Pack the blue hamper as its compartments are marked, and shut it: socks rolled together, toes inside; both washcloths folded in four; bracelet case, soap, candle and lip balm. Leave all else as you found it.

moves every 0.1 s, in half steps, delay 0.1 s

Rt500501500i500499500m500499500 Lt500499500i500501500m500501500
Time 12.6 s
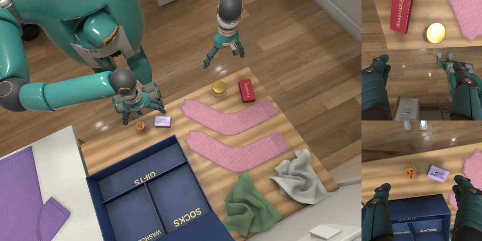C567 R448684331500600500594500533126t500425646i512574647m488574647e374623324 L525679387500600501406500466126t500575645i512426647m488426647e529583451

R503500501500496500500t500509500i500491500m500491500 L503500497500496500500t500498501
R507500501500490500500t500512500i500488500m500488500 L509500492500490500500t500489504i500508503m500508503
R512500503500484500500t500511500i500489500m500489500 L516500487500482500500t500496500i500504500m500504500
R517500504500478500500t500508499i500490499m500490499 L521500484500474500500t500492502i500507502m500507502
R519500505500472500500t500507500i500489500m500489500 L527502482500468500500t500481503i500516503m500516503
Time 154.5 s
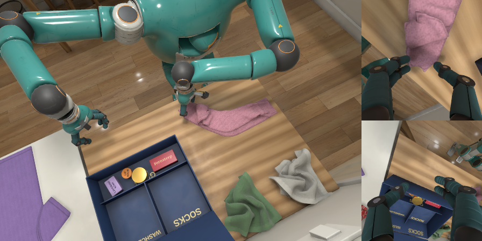C567 R412665310500600500558500582052t500465645i512534647m488534647e370610371 L489702348500600501473501404048t500533645i512469647m488468647e562640356

L500526500502484499500
L500522500
L500512500
hold
hold
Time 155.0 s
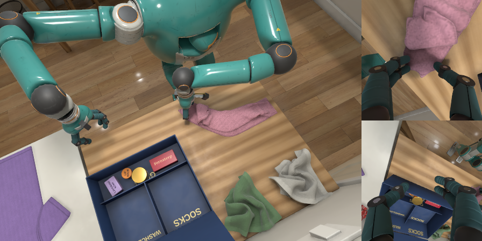C567 R412665310500600500558500582052t500465645i512534647m488534647e370610371 L489707348501600502486503401048t500533645i512469647m488468647e562643356

L500500500
L500502500
hold
L500504500
hold
L500504500
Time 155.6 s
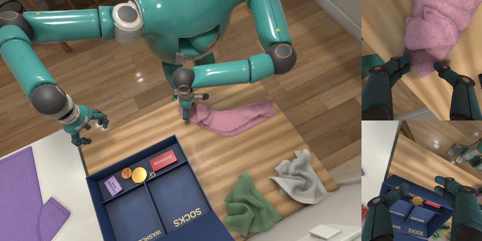C567 R412665310500600500558500582052t500465645i512534647m488534647e370610371 L489708348501600502486502401048t500533645i512469647m488468647e562644356

hold
L500504500
Lt500499500
hold
hold
Lm500501500
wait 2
Lt500495500i500505500m500505500
hold
L500502500i500505500m500505500
Lt500495500i500505500m500505500
Li500505500m500505500
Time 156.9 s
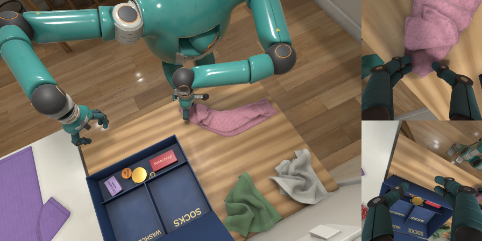C567 R412665310500600500558500582052t500465645i512534647m488534647e370610371 L489708348501600502486502401040t500529645i512472647m488472647e562644356

Lt500496500i500505500m500505500
Lt500496500i500505500m500505500
Lt500496500i500505500m500505500
Lt500496500i500505500m500505500
L501504502t500496500i500505500m500505500
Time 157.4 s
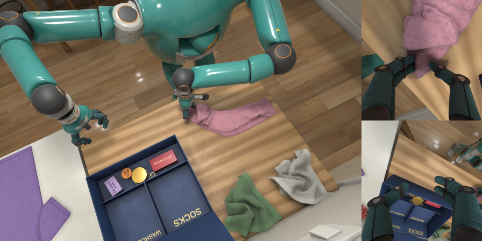C567 R412665310500600500558500582052t500465645i512534647m488534647e370610371 L489708348501600502486502401028t500524645i512478647m488479647e562644356

Lt500496500i500505500m500505500
Lt500496500i500505500m500505500
L500502500t500496500i500505500m500505500
Lt500496500i500505500m500505500
L500504500t500496500i500505500m500505500
